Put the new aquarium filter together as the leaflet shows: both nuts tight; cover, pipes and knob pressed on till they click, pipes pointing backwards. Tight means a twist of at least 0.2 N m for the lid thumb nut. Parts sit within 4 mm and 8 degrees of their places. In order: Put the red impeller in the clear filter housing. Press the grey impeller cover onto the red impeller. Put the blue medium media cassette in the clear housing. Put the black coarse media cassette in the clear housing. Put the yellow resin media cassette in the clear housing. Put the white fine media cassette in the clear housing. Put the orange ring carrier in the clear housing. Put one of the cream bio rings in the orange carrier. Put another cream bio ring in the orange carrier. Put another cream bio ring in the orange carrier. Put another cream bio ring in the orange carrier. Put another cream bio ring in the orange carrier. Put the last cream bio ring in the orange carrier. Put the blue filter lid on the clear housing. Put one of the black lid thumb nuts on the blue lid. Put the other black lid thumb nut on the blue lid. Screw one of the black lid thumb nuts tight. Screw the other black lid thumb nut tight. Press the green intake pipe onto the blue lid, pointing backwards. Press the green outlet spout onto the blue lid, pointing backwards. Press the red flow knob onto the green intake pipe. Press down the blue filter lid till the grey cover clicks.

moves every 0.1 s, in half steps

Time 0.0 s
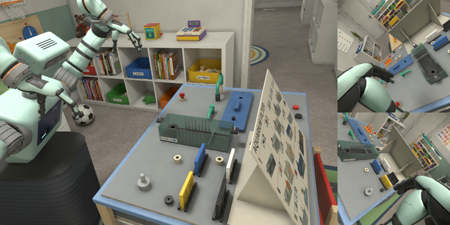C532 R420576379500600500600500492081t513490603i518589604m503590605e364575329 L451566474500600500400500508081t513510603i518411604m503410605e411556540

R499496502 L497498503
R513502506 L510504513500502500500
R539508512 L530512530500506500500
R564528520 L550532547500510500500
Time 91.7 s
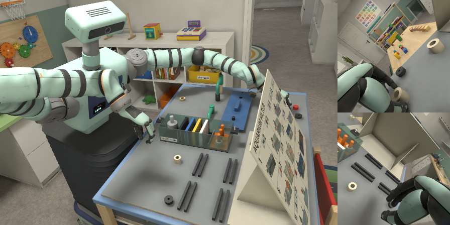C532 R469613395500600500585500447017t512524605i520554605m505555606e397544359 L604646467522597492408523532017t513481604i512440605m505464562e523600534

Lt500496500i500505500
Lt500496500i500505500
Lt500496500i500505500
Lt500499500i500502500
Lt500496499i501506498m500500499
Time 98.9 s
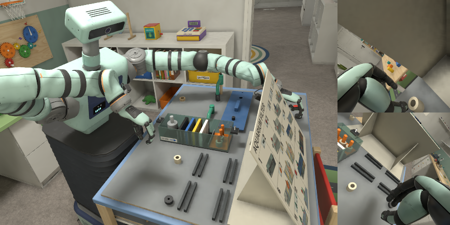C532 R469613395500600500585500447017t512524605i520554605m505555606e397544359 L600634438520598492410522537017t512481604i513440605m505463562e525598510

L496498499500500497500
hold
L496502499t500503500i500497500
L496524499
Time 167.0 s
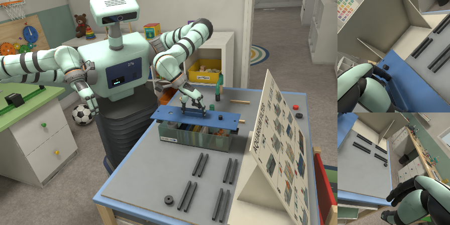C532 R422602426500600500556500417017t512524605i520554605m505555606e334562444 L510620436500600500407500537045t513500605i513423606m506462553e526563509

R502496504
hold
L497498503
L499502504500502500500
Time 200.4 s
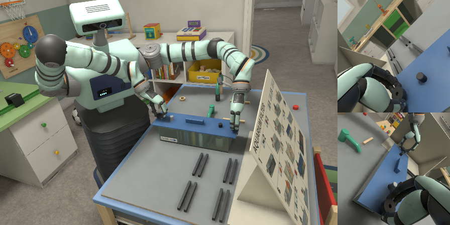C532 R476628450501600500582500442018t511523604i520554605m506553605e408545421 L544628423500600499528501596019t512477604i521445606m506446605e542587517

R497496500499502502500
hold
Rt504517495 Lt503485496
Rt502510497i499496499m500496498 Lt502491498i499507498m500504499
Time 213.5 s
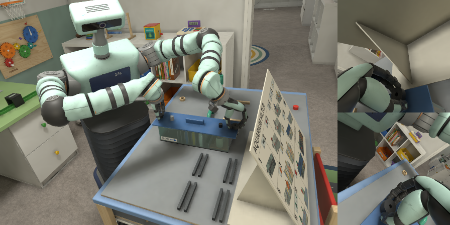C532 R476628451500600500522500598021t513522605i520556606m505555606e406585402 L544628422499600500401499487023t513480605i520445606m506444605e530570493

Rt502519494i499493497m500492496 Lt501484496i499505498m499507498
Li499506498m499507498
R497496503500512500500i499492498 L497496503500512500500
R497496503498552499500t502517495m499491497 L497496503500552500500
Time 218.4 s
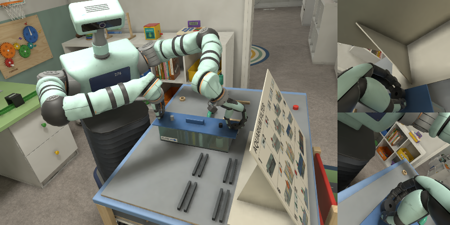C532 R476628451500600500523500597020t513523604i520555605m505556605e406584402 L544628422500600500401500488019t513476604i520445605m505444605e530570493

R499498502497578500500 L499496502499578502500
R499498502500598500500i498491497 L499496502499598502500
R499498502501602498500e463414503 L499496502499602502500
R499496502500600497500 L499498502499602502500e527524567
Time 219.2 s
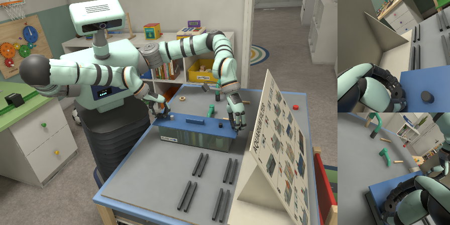C532 R476628451499600499600501491019t512523604i520555605m505555604e401553410 L544628422500600501475499597018t514476604i520446605m505445605e542580519

R499496502500604497500 L500496500497602500500
R500496500498576499500 L498496499499576502500
R500496500498534499500 L498496499499534502500
L497496500499508502500
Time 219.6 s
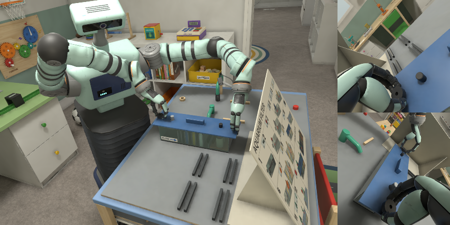C532 R476628451500600500581500442019t511523604i520554605m505555604e409545422 L545628422500600500528500596018t514476604i520446605m505445605e542586516

hold
Ri499493498 L497496500500500500500t499486496m500508497
Rt501508498i500497499m500497499 Lt499493498i499504499m500504499
R497496500500498500500t500499500i500501500m500501500 L497496500500498500500t500501500i500499500m500499500
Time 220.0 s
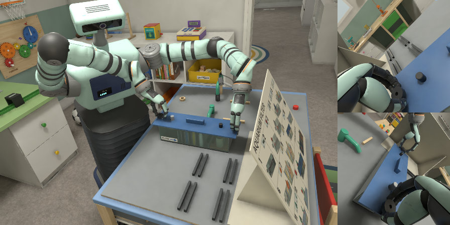C532 R476628451500600499581499441020t512522604i520555605m505555605e410544423 L544628422500600500528500596019t514477604i520446605m506445605e542586516

L497496500500496500500
R499498502500496500500t500499500i500502500m500502500 L497496500500496500500t500501500i500498500m500498500
R499498502502472501500t500498500i500502500m500502500 L497496500501472498500t500501500i500498500m500498500
R497496500502434501500t500497500i500503500m500503500 L497498500501434498500t500503500i500496500m500497500
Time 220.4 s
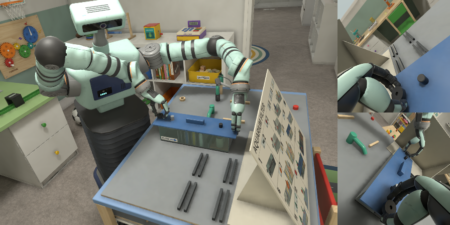C532 R477628451500600500586500450024t511520604i520557605m505557605e408546420 L545628422500600500518500598023t514479604i520443605m506443605e542585517

R496498499500408500500t501495500i500505500m500504500 L496496502501408498500t499505500i500494500m500495500
R496498499500398500500 L494496501500400500500t499504500
R497498500502400501500t501498500 L497494500498400499500
R500498500503404500500m500501500e476584451 L497496500498402499500
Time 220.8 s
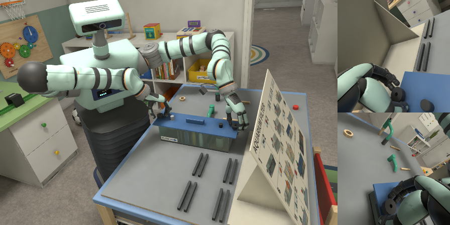C532 R476628451498600499598502520033t512516604i520561605m505561605e398558406 L544628422499600500448499585033t513483604i520438605m506438605e541578517

R500496500503404500500 L497496500501404498500
R497498500503400500500 L497496500501400498500e470476420
R497498500503396500500 L497496500501396498500
R499498502503396500500 L497494500503396497500
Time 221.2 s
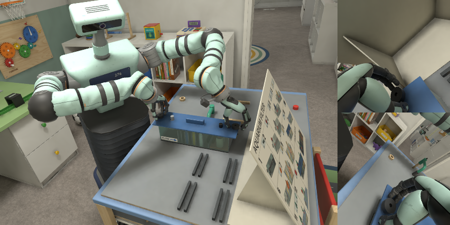C532 R476628450499600499549502587033t512516604i520562605m505562605e400578400 L545628422499600499401499515033t513483604i520437605m506438605e535572502

R499496504503416500500 L496494502503418497500
R498496506503458500500 L496494502501458498500
hold
R496496502500498500500
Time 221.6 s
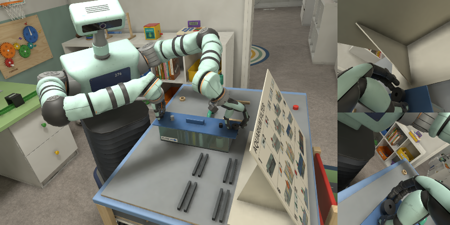C532 R476628451500600500522500598033t512516604i520562605m505562605e406585402 L544628422500600500401500487033t513483604i520437605m506438605e530570493

hold
hold
Rt500505500i500496500m500496500 Lt499495500i500505500m500505500
R499498502
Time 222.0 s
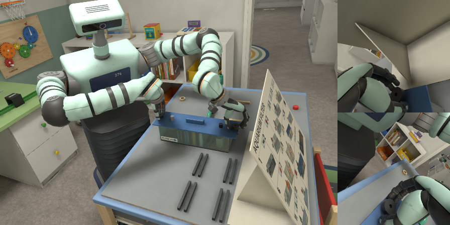C532 R476628451500600500522500598029t513518604i520560605m505560605e406585402 L544628422500600500401500487029t513481604i521440605m506440605e530570493

Rt500505500i500496500m500496500 Lt500495500i499505500m500505500
Rt500504500i500496500m500496500 Lt500496500i499505500m500505500
Rt500504500i500496500m500496500 Lt500496500i500505500m500503500
Rt500499500i500496500m500496500 Lt500501500i500505500m500500499
Ri500501500m500498500 Lt500495499i500502500m500503499
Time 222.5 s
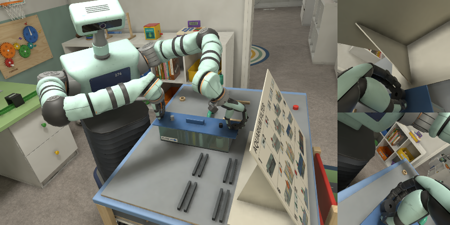C532 R476628451500600500522500598022t513522605i520556605m505555605e406585402 L544628422500600500401500487022t513478605i520444606m506443606e530570493

Rt501506498i499498499 Lt501489497i499504498m499506497
Rt501513497i499495498m500496498 Lt501490498m500505499
Rt502518495i499492498m500494497 Lt501490497m500505498
R497496500500520500500t501516496m500493497 L496496502500520500500t501489498i499505499
R499496502499562502500 L496496502500562500500t501490497m500506498
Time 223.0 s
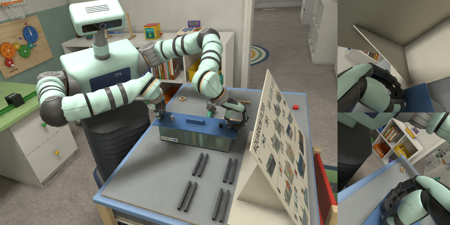C532 R477628451499600500534501594019t512524604i520555605m506554604e405584402 L544628422500600500400500500020t513477604i520444605m505444605e531570494

R497498503497592500500i499492498e450448485 L496496502500592500500e540524567
R497496503498602499500 L497496503500602500500t501489497i499506498
R499496502501602498500t503515496 L497496503499602502500t501487497i499507498m500507498
R499496502501598498500 L497498503499598502500t501486496i499508498m499508498
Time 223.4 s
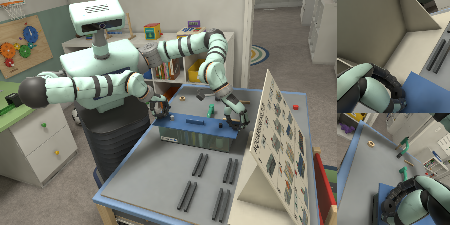C532 R477628451499600500590501543019t512523604i520554605m506554604e397568401 L544628422500600501428499569020t513476604i520444605m506444605e539575511

R497496503500594497500 L497496503499598502500m499508497
R497498503498598499500 L497496503500600503500
R499496502500602500500 L499498502499602502500
R499496502498604499500 L499496502499604502500
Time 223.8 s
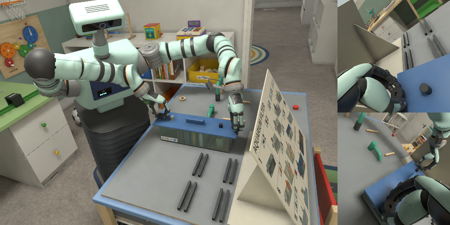C532 R476628451499600501595501470019t511523604i520554605m506554604e402552412 L544628422501600501497499600019t514476604i520444605m504444605e542581519

R499496502497590497500 L499496502499590502500
R499496502498552499500 L497496500497552503500
hold
R500496500497502500500t504516495 Lt499490497i499507498m501506498
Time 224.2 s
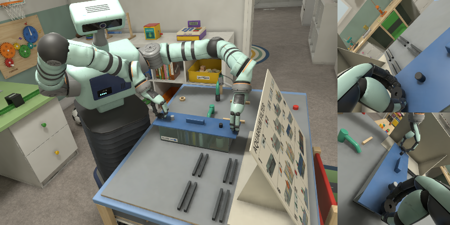C532 R476628451500600501581500441019t511523604i520554605m506554604e409545422 L544628422500600500529500596019t514476604i520444605m504444605e542586516

Lt498491498i499506499m501505499
Lt499489497i499506498
R499498502500500500500 Lt500488496m500506498
hold
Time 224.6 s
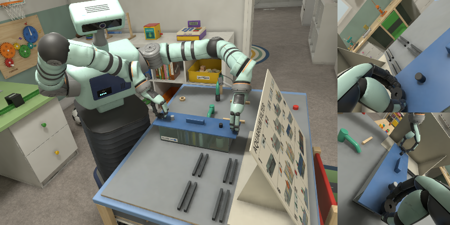C532 R476628451500600500581500441019t511523604i520554605m506554604e410544423 L544628422500600500529500596020t512477604i520445605m505444605e542586516

hold
Rt505516495m499495498
Rt504513497i499495499m499496499 Lt500491498i499504499m500504499
Rt501504499i500498499m500499499 Lt500497500i500501500m500501500
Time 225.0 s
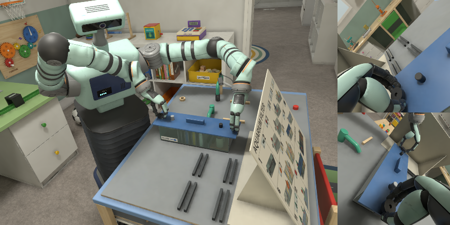C532 R476628451500600500581500441019t512522604i520554605m505554605e410544423 L544628422500600500529500596020t512477604i520445605m505444605e542586516

R500496500499498502500t500499500i500501500m501500500 L497496500501498498500t500501500i500499500m500499500
R500496500499496502500t500499500i500501500m501501500 L497496500501496498500t500501500i500499500m500499500
R497496500500490500500t500499500i500502500m500502500 L499496502500490500500t500502500i500498500m500498500
R497498500500456500500t500499500i500503500m500503500 L499496502500456500500t500502500i500497500m500497500
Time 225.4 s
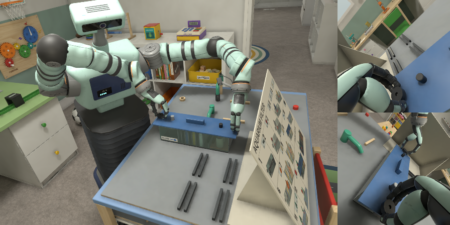C532 R477628451500600500586500448023t511520604i520556605m506555604e409545422 L545628422500600501520499598024t512479604i520443605m505442605e542585516

R497498500502422501500t500496500i500506500m500506500 L496498502501420498500t500504500i500496500m500496500
R496498499502404501500t501495499m500506500 L494496501498404499500t500503500m500496500
R496498499500398500500t501497500 L496494499498400499500
R497498500501400498500t501499500i500502500e467570449 L497496500498400499500i500498500
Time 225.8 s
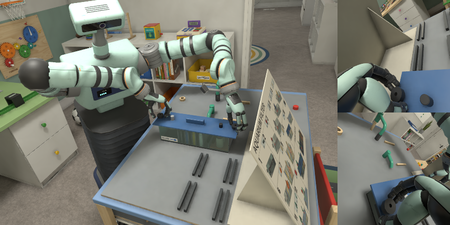C532 R476628451498600499598502518033t512516604i520561605m506561604e399557407 L544628422499600501450499586031t512482604i520439605m505438605e541579518

R500496500501404498500e482590453 L499496502498402499500t501501500
R500498500503402500500 L500496500501402498500m501500500
R499498502503398500500m500500501 L498496499501398498500
R499498502503396500500 L497496500503396497500e456474409
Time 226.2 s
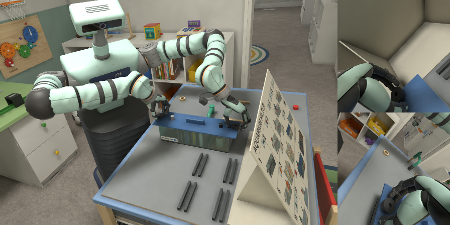C532 R477628451499600498559502581033t512516604i520562605m506562605e399576400 L545628422499600499404499527032t513483604i520438605m506438605e537574505

R497496503503398500500 L496494502503398497500
R496496505503432500500 L496492502503432497500
R498498506502472501500 L496494502501474498500
hold
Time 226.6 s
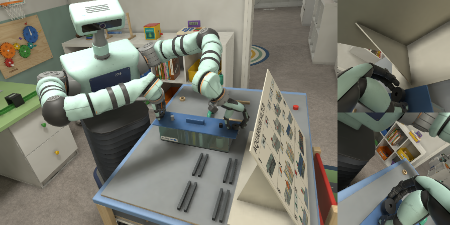C532 R477628451499600500522500598033t512516604i520562605m506562605e407585402 L544628422500600500401500487032t513483604i520438605m506438605e530570493

R499496502
Rt500502500i500499500m500498500 Lt500499500i500502500m500502500
Rt500505500i500496500m500495500 Lt500495500i500505500m500506500
Rm500495500
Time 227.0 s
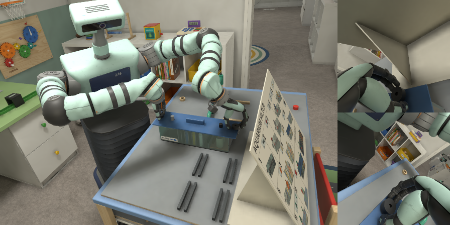C532 R477628451499600500522500598028t513519604i520560605m506559606e407585403 L544628422500600500401500487027t513481604i520441605m506441606e530570493

Rt500504500i500496500m500494500 Li500505500m500506500
Rt500504500i500496500m500494500 Lt500496500i500505500m500506500
Rt500504500i500496500m500499499 Li500505500m500501499
Rt500499500i499496500m500500499 Lt499500500i500501500m500502499
Rt500504499i499499500m500496499 Lt500494498i499503499m499505498
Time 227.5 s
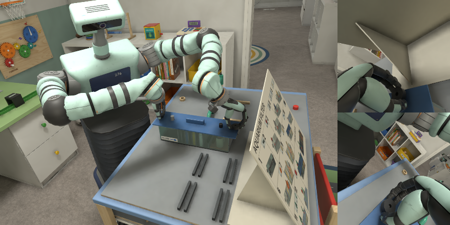C532 R477628451499600500522500598023t513521605i520556606m506556605e407585403 L544628422500600500401500487022t513479605i520445606m506444606e530570493

Rt501510498i499497499m499492498 Lt501489497i499505498m499508497
Rt501512497i499496499
R497496500500504500500i499494498m500492497 L496496502500502500500i499505499m500507498
R497498500500536500500 L496496502500534500500
R497498500498578499500 L496498502500578500500
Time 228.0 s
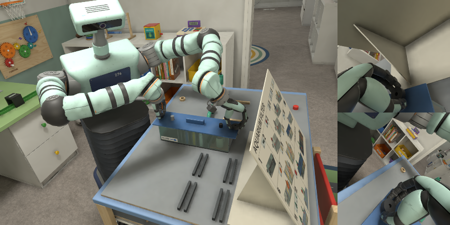C532 R477628451499600500533500594020t513523604i520556605m506554605e405584401 L544628422500600500400500498019t514477604i520445605m505445606e531570495

R497496500498598499500t501512497i499493499 L497498503500598500500t500489497i499506498
R496496502501602498500t502514496i499493498m499493497e463416503 L497498503499602502500t500488497i499507498m500508497
R496496502501600498500t503515495i499493498m499492497 L497496503499600502500t499486496i499508498m499509497
R496496502500596497500m499493498 L497496503500598500500t499485496
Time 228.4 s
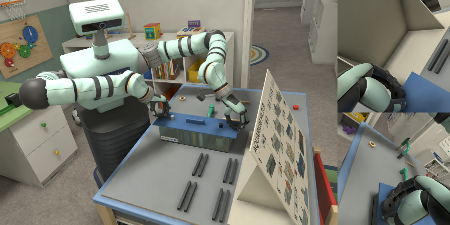C532 R477628451499600500589501545018t511523604i520555605m505552605e397566402 L544628422500600501426500567019t514477604i520445605m505445606e540577512

R495496503498596499500i499493498 L497498503499598502500
R496496505500600500500t504515496 L497498503500602503500m500509496
R499496504500602497500 L499498502500604503500
R499496504498604499500 L500498500499602502500
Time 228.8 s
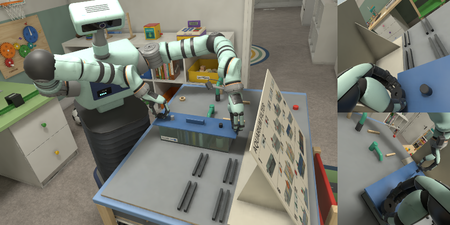C532 R476628451499600501598501481018t511524604i520555605m505552605e404551413 L544628422501600502485498599018t513476604i520445605m505445606e542582519

R499496502498576499500 L499496502496576502500
R499496502497534497500 L499496502497534503500
hold
Lt499488497i499506498m500508498
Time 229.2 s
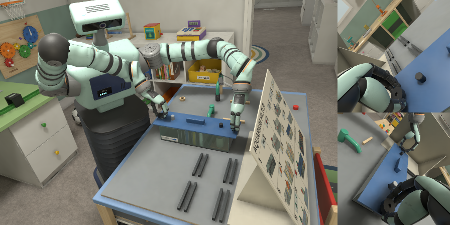C532 R476628451501600500581500441018t511523604i520555605m505552605e410545422 L544628422500600500529500596019t513477604i520446605m505445605e542587516

Lt499490497i500505498m500506498
hold
Rt503511497i499495499m500496499 Lt499493498i500503499m500504498
R499496502500498500500t501503500i500499500m500499500 Lt500498500i499501500m500501500
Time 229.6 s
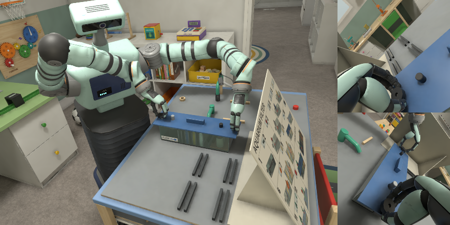C532 R476628451500600500581500441018t511523604i520555605m505552605e410545423 L544628422500600500528500596019t513478604i520446605m505445605e542587516

Rt500499500i500501500m500501500 L497496500501498498500t500501500i499499500m500499500
R499496502500498500500t500499500i500501500m500501500 L497496500501496498500i499498500m500499500
R499498502500488500500t500499500i500502500m500502500 L499496502500488500500t500501500i500498500m500498500e499490502
R499498502500452500500t500498500i500503500m500503500 L499498502500452500500t500502500i500497500m500497500
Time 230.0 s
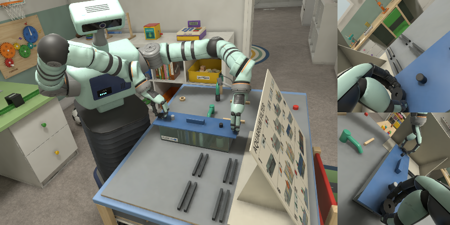C532 R477628451500600500584500445022t511521604i520557605m505554606e409546421 L545628422500600501524499597023t513479605i519444605m505444606e542585517

R497498500502418501500t501495500i500506500m500508500 L496498502500418500500t500505500i500493500m500493500
R496498499502404501500t501494500i500504500m500509499 L494496501498404499500t500504500i500493500
R496498502501400498500t501497500 L497494500498400499500i500495500
R499496502501402498500m500503500e469570450 L497494500498400499500i500499500m500499500
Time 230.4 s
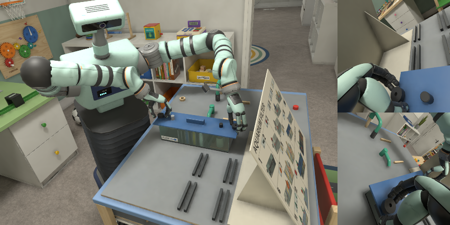C532 R476628451499600500600501501033t512516604i520561605m505561605e399557407 L544628422500600501465499594033t513483605i520438605m505438606e541578518

R500496500501404498500t501501500m501500500e482592453 L497496500498402499500
R500498500503402500500i500501500 L498498499501402498500
R499498502502398501500 L498496499501398498500
R497498503503396500500 L497496500501396498500
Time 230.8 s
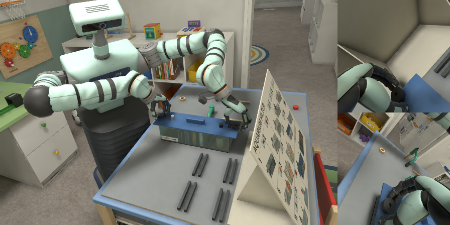C532 R477628451499600499573501569033t512516604i520562605m506563605e399577400 L545629422499600500410500544034t513484605i519437605m505437606e536573505

R498498506503400500500 L497494503501402498500
R498496506503436500500 L495494503503436497500
R499496504502476501500 L495494503
hold
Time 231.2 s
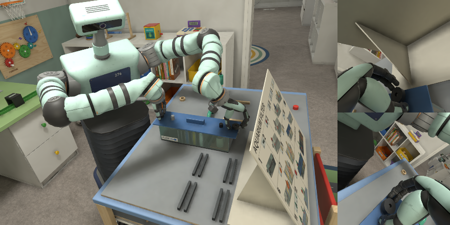C532 R477628452500600501522499598033t513517604i520562605m506563605e407585403 L545628422501600500401501487034t513484605i519437605m505437606e530570493

L496496502
hold
hold
Rt500505500i500495500m500495500 Lt500495500i501505500m500506499
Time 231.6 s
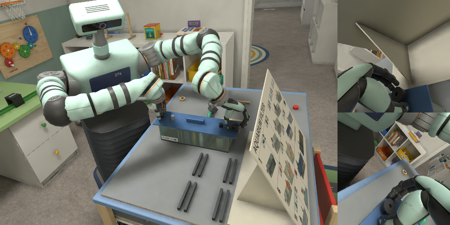C532 R477628452499600500522500598033t513517604i520562605m506563605e407585403 L545628422501600500401501487034t513484605i519437605m505437606e530570493

hold
Rt500505500i500495500m500495500 Lt500495500i500505500m500506500
Rt500504500i500495500m500495500 Lt500495500i500505500m500505500
Rt500499500i500495500m500495500 Li500505500m500505500
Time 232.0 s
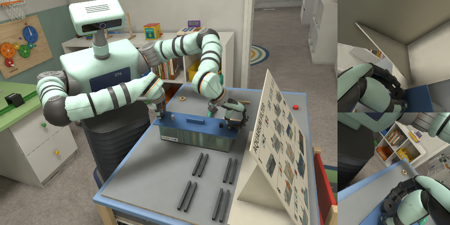C532 R477628452499600500522500598023t513521605i520557605m506557605e407585403 L545628422501600500401501488023t513479605i520443605m505444606e530570493

Ri500495500m500495500 Lt500501500i500505500m501500500
Rt500503499i499499499m499499499 Lt500495499i499502499m500502499
Rt501511498i499497499m499498499 Lt501488497i499504499m500505498
Rt501517496i498494498m499495498 Lt501487497
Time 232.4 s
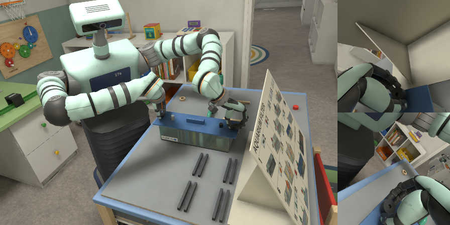C532 R477628452499600500522500598022t513520604i520555605m505555605e407585403 L545628422501600500401501487021t513479605i520445605m505444605e530570493

Rt501518495i499492498m500494497 Li499505499m500505498
R496498502500520500500m500493497 L499496502500518500500i499506498m500506498
R497498500498562499500i499491497 L499498502499560502500t501488497i499507498m500507498e528514542
R497496500498592499500i498492498 L497498500499592502500
